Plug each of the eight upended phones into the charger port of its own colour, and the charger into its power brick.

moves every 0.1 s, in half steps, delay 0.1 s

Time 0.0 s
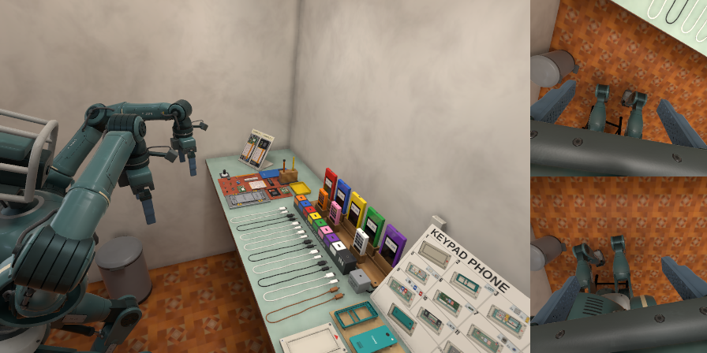C530 R423609400500600500552500415110e421578329 L430626485501600500552500415110e356583497

hold
R500498500 L500498500
R500490500e500490500 L500490500e500490500
R500480500e500478500 L500480500e500478500
R500470500e500470500 L500470500e500468500
R500464500e500464500 L500464500e500464500
R500456500e499458502 L500454500e501460498
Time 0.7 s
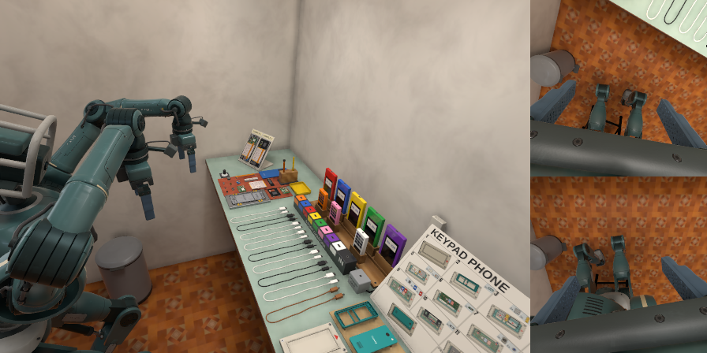C530 R423604400500600500552500415110e421574329 L430622485501600500552500415110e356579497

R500450500e499456502 L500450500e501458498
R500452500e499458502 L500452500e501458498
R500458500e500460500 L500458500e500460500
R500460500e500460500 L500462500e500460500
R500460500e500460500 L500460500e500460500
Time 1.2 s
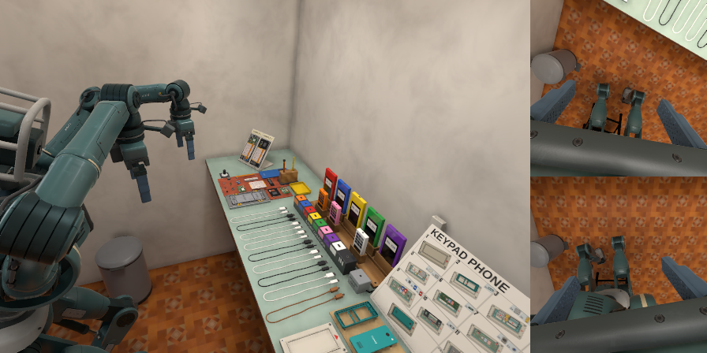C530 R423592400500600500552500415110e421563329 L430609485501600501552500415110e356568496

R500462500e500460500 L500462500e500460500
R500460500e500460500 L500460500e500460500
R500462500e500460500 L500460500e500460500
R500460500e500460500 L500458500e500460500
R500460500e500460500 L500462500e500460500
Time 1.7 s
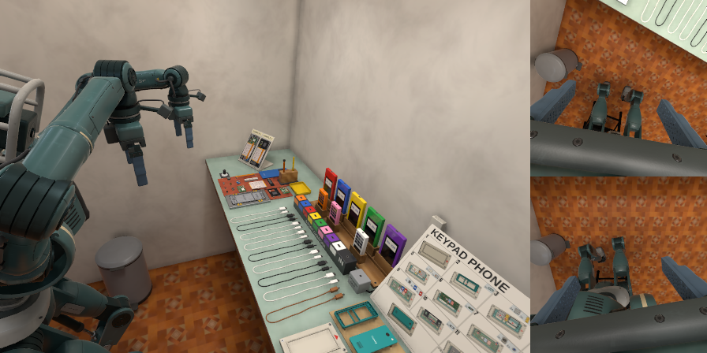C530 R423579400500600500552500415110e421549329 L430597485501600500552500415110e356555496

R500462500e501460498 L500464500e500460500
R500462500e500460500 L500462500e500460500
R500460500e500460500 L500458500e500460500
R500458500e500460500 L500458500e500460500
R500460500e500460500 L500460500e500460500
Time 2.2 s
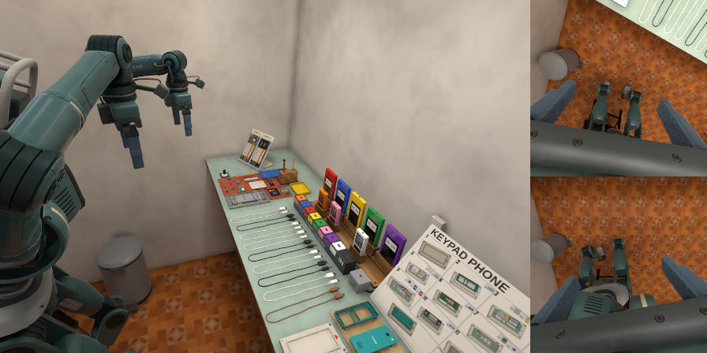C530 R423569400500600500552500415110e421540329 L430587485501600500552500415110e356546496

R500462500e500460500 L500462500e500460500
R500460500e500460500 L500460500e500460500
R500460500e500460500 L500460500e500460500
R500462500e500460500 L500462500e500460500
R500462500e500460500 L500462500e500460500
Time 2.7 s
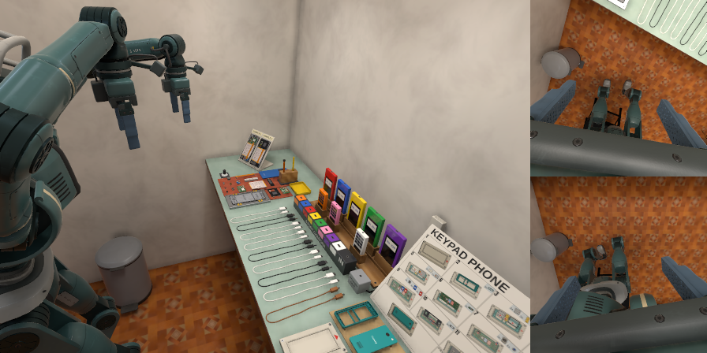C530 R423557400500600500552500415110e421527329 L430575485501600500552500415110e356532496

R500464500e503462499 L500464500e499462502
R500470500e503464497 L500470500e499462504
R500478500e501470496 L500478500e499470504
R500488500e501484498 L500488500e499484502
hold
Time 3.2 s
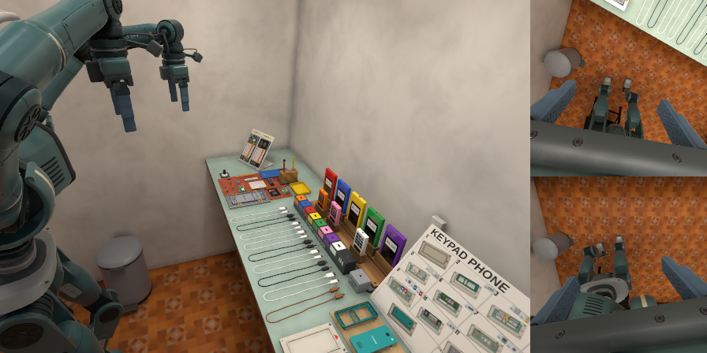C530 R423549400500600500552500415110e421519329 L430567485501600501552500415110e356524497

hold
L500500500
L501502498498500499500
L505506493496498499500
L510514484490496498500
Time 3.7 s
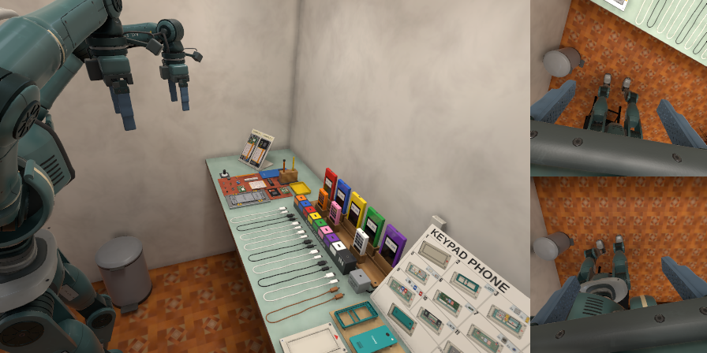C530 R423549400500600500552500415110e421519329 L430567485501600500552499415110e356524497

L515524476486494497500
L519530471481492495500
R500500500 L521534461474488495500e511532523
L524538453470484495500e511540528
L526540446463480495500e512544530
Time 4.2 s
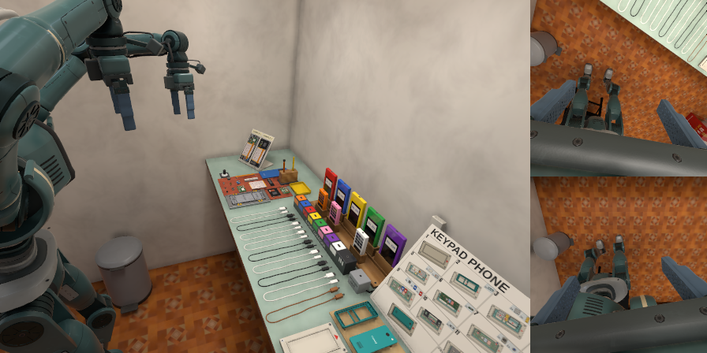C530 R423549399500600500552500415110e421519329 L435575476505598482559482421110e358529501

L527538438458476497500e510548531
L525534432453474500500e512554532
L526528431447470504500e509562533
L526518431442464508500e505568534
L527508433436460513500e500574534
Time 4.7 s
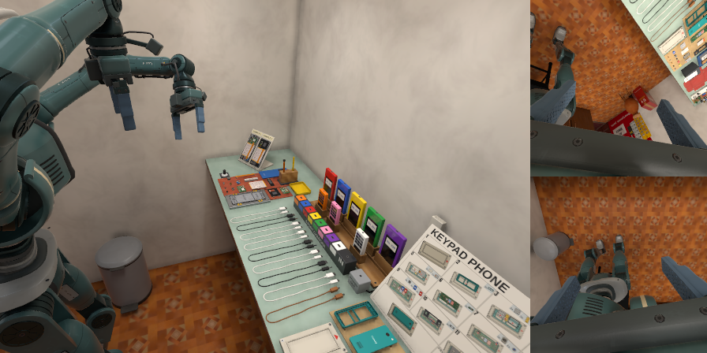C530 R423549400500600500552500415110e421519329 L442584456516578440578453459110e362547511

L526498441432456518500e496580535
L527490455429454525500e490584533
L528482470425452530500e487588529
L530476488420450537500e481592527
L531474509416450542500e474590525
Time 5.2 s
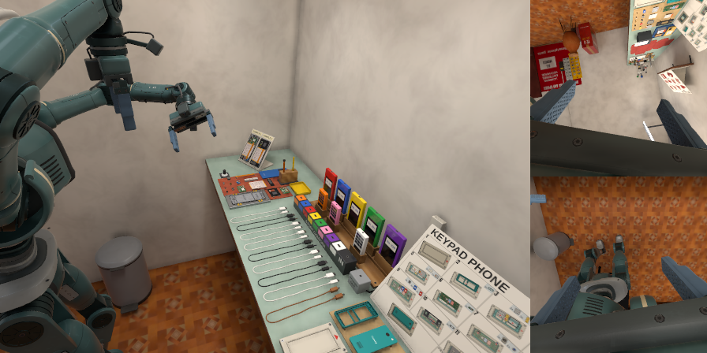C530 R423549400500600500552500415110e421518328 L450581445537531412592472529110e359570519

L533476533413450547500e467590520
L531484556411452550500e460596515
L527492576409454552500e451590512
L523510594408456554500e444588507
L515526610405456555500e441580504
